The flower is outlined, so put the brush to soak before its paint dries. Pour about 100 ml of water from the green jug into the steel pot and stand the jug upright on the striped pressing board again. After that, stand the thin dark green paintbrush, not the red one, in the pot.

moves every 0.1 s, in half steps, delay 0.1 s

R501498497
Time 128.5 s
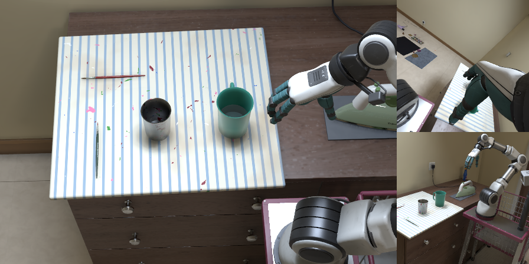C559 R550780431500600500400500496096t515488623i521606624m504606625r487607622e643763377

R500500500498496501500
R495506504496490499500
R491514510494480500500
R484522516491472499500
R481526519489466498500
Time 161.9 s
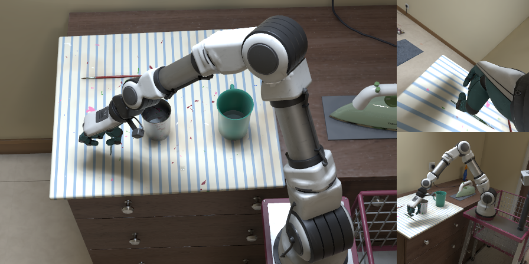C559 R437864463500600500400500496009t517530606i518564607m506543574r490540566e535749451

R509522514
hold
R504498499
hold
hold
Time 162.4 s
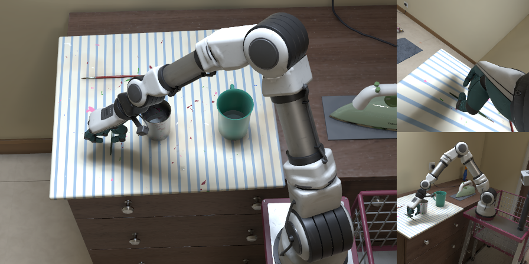C559 R438867465500600500400500496009t517530606i518564607m506543574r490540566e535751454

hold
hold
R499496498
hold
hold
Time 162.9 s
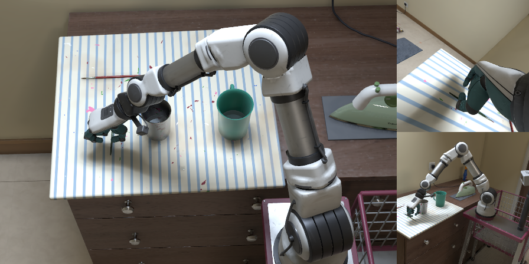C559 R438867465500600500400500496009t517530606i518564607m506543574r490540566e535751454

hold
R507496502500504500500
R511494507500506500500
R512494511500506500500
R512494511500506500500
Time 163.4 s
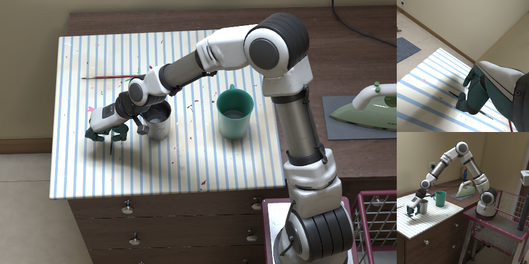C559 R439867466500600500400500499009t517530606i518564607m506543574r490540566e535751453

hold
R504496501
hold
hold
R502512489
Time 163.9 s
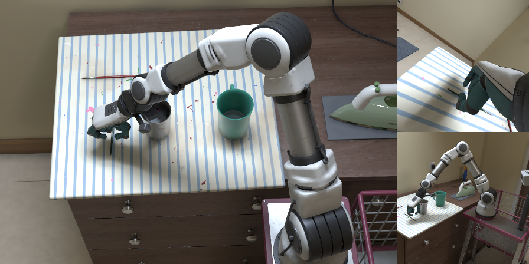C559 R440867468500600500400500501009t517530606i518564607m506543574r490540566e536750453

R502528480
R501534478
R503530484
R503524490
R502520495
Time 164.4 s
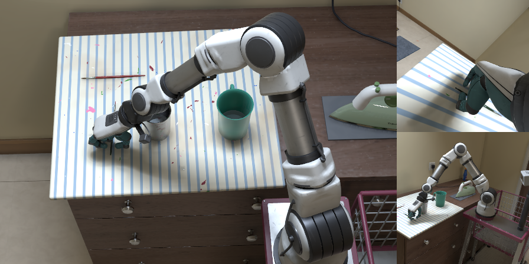C559 R440874464500600500400500501009t517530606i518564607m506543574r490540566e534753456

R503512497
hold
hold
hold
R501498497t500505500i500496500
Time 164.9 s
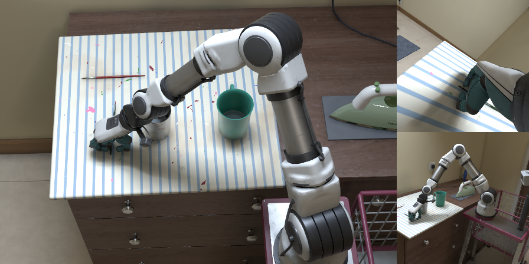C559 R441877464500600500400500501009t517530606i518564607m506543574r490540566e533755458

hold
R502498499i500496500
R502498499i500496501
Rt500501500i500496500
Rt500497500i500496500
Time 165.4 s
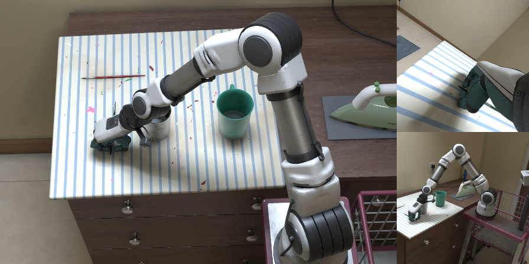C559 R440877464500600500400500501002t517535606i518559608m506543574r490540566e533755458

Ri501495500
hold
Ri500496500
Rt501501500i499500500
Rt501504499i500498499m500500499r500500499
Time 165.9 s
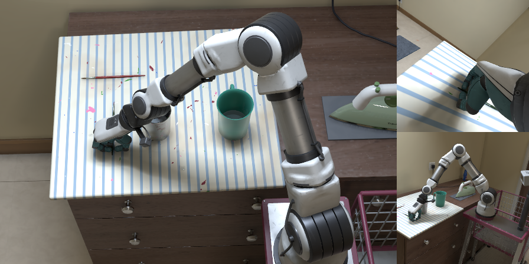C559 R440877464500600500400500501002t517532606i519554607m506543574r490540566e533755458

Rt501505498i501498498m500500497r500500497
Ri500497499
Rt500503499i500497499m500500497r500500497
Ri500498500m500500497r500500497
Rt500502500i500498500m500500497
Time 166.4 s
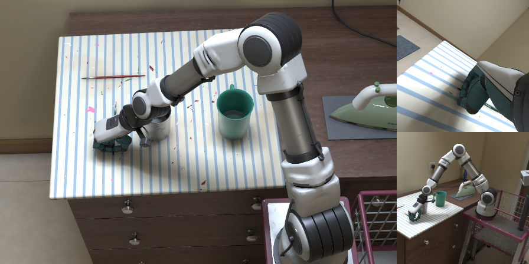C559 R440877464500600500400500501000t518536605i519552606m506543571r490540562e533755458

Rt500503499i501497499m500500497r500500497
Rm500500497
R503490497m500500497r500501498
R503484497i500497499
R502478499m500501498r500501499
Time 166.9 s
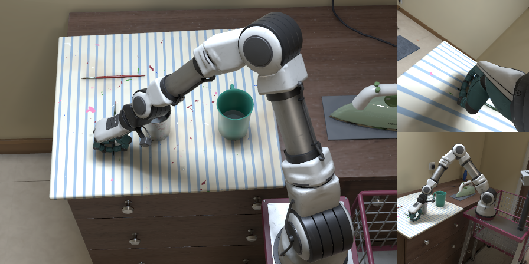C559 R441876464500600500400500501000t518536605i520551607m506544566r490541559e533755457

R500474500t500504499r500501499
R502462499
R506452498
R510444499498500501500
R517440501494500500500
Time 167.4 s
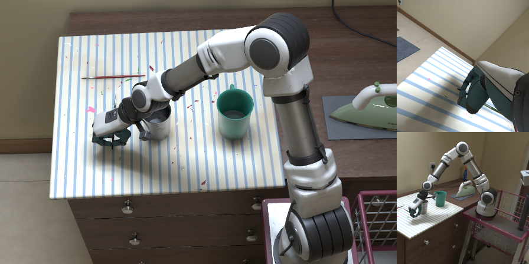C559 R441868464500600500400500501000t518537606i519551608m506545564r490542558e535750453

R527426504492500501500
R533410504487500500500e555466469
R539400504483500499500e557464464
R542396505479500501500e555468464
R542402505473500501500
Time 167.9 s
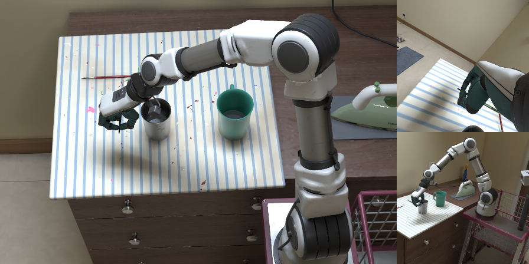C559 R448847465500599489400500501000t518537606i519551608m506545564r490542558e547742445

R542410505466498501500
R537424504461498498500
R533440504461500498500
R528452503460500499500e518514528
R527460504460500501500e515518533
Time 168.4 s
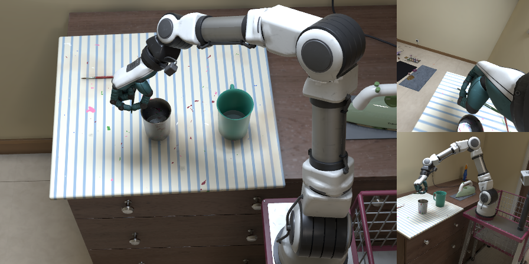C559 R457828465500592460400500501000t518537606i519551608m506545564r490542558e558740443

R525466504460500501500
R522470503461500498500
R520474502461500498500
R522476501460500501500
R522478501462500500500e512530540
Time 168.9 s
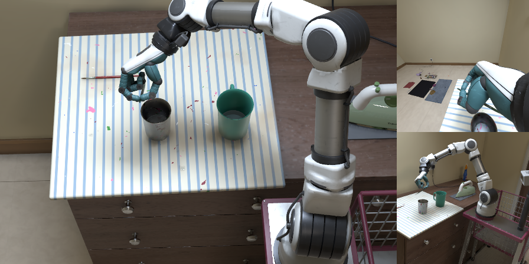C559 R463820465500573431400500501000t518537606i519551608m506545564r490542558e563745452

R519478500462500500500e508530537
R519476500462500500500e508530537
R521476499460500501500e512532536
R521478499461500498500i501496497
R517480501464500500500
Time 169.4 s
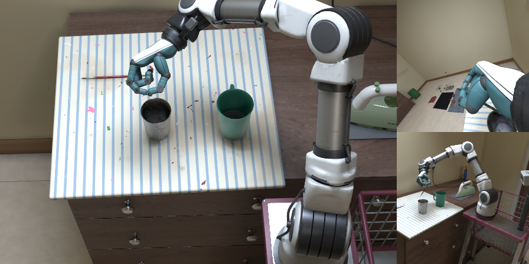C559 R467813464499545411400500501000t518537606i519551608m506545564r490542558e566752461

R515482499471498501500
R512486498481498500500
R508492497489500499500
hold
hold
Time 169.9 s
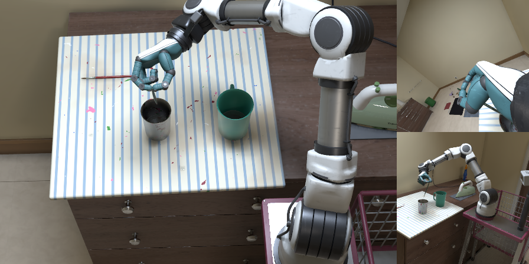C559 R470810464499527404400500501000t518537606i520551607m506545564r490542558e569757467

hold
R501516502
R498538507
R499560511e507550544
R501572510
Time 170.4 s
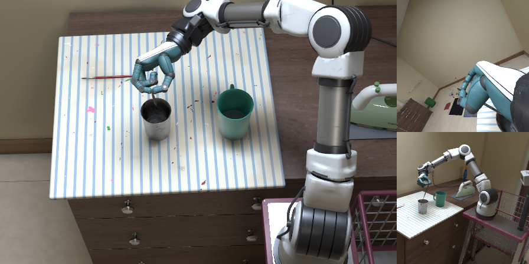C559 R469815465499527404400500501000t518537606i520551607m506545564r490542558e569760469

R504574511
R503568508
R504556507
R502544506
R501534504
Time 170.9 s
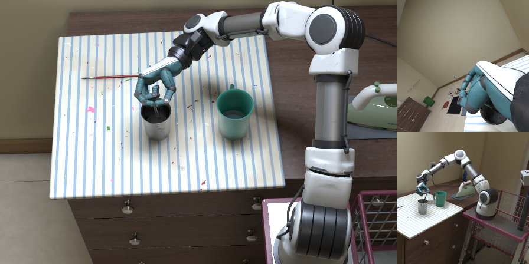C559 R469833468499527404400500501000t518537606i520551607m506545564r490542558e570773479

R503528501e507534521
R502516499e512528517
R502502499
hold
hold
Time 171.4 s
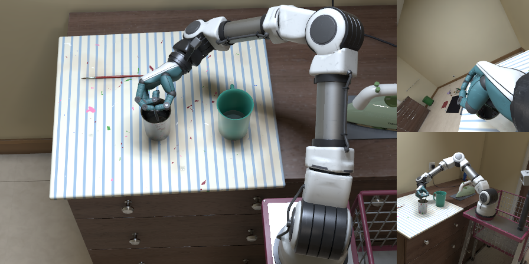C559 R469839469500527404400500500000t518537606i520551607m506545564r490542558e571779483

hold
Rt500502499i500497498
Rt500501500i500499500
R502496499t500499500i500501500
Rt500497500i500503500
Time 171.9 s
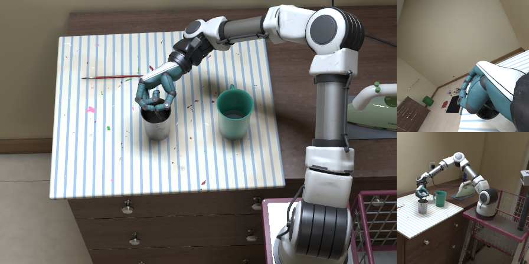C559 R469838469499527404400500501000t518537606i519551608m506545564r490542558e571779483

Rt500494501i500506500
Rt499485501i498519500m500499504r500499504
Rt497480505i496528506m500499507r500499505
Rt498480512i497525512m500499507r500498506
Rt497485511i498515510m500500505r500499505
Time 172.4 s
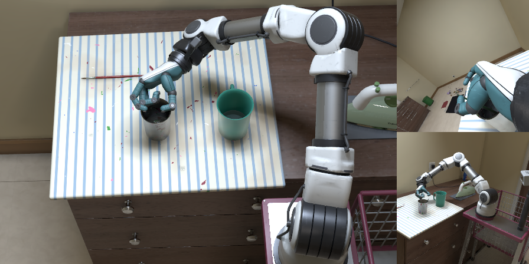C559 R469838469499527404400500501024t516519610i517574611m506543569r490541562e571779483

Rt499491507i499508506m500500503
Rm500500502
hold
hold
hold
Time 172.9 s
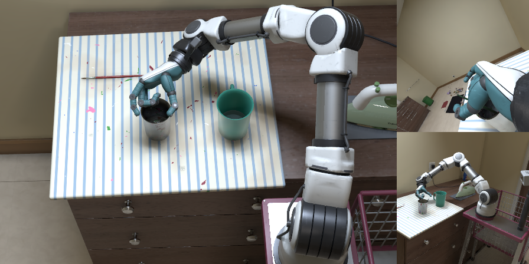C559 R469838469499527404400500501042t515507619i515587620m506543574r490540566e571779483

R502496499
hold
R503494501
R504488511
R502480525
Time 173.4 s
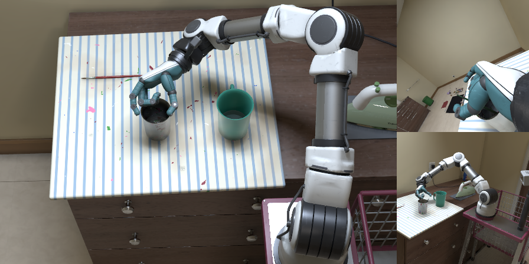C559 R469838470500527404400500500043t515507619i515587620m506543574r490540566e571779483

R501472534503500501500
R502462537506500500500
R502448544513500500500
R502434548517500501500e485468482
R501426552519500500500e482466479
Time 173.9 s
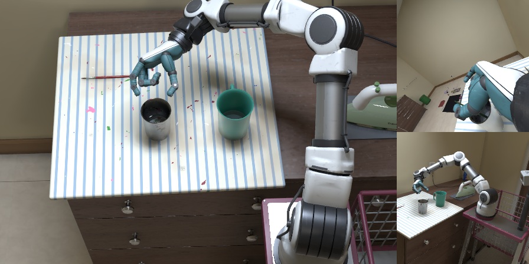C559 R469828481499535406400500501043t515507619i515587620m506543574r490540566e570775481

R501422552521500499500e482468479
R502434544517500501500e485480486
R502452531513500502500
R503474516
hold
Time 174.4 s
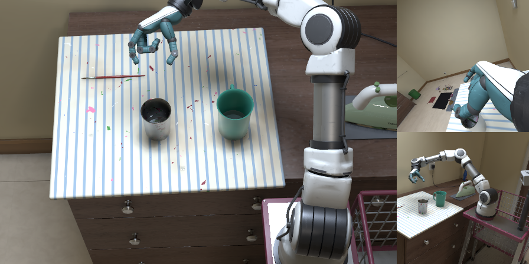C559 R469815492499547412400500501043t515507619i515587620m506543574r490540566e567769477

hold
hold
hold
hold
hold
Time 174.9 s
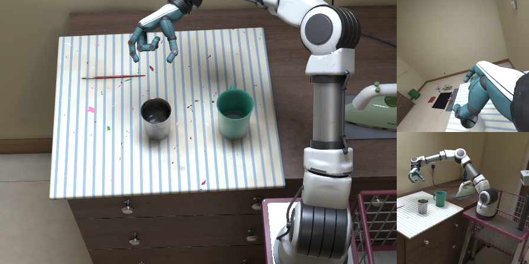C559 R469814492499547412400500501043t515507619i515587620m506543574r490540566e567769477

hold
hold
hold
hold
hold
